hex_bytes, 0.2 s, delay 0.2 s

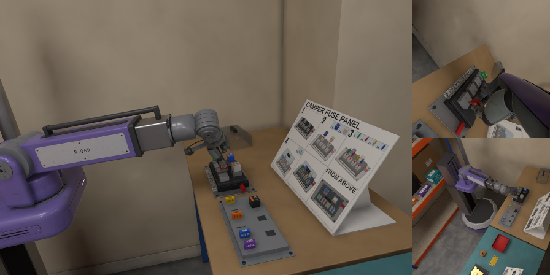R 18 423 825, 37 92 7, -21 1 98, 5, tips 15 38 122, 23 58 122, 7 58 123, -8 28 64, -17 31 56. Base. Camera 530, -3 36 93, 100 9 0

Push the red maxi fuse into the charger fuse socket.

7F09A184D80A7F87DAFFF800800800800800800800800800800800800800800800800800800
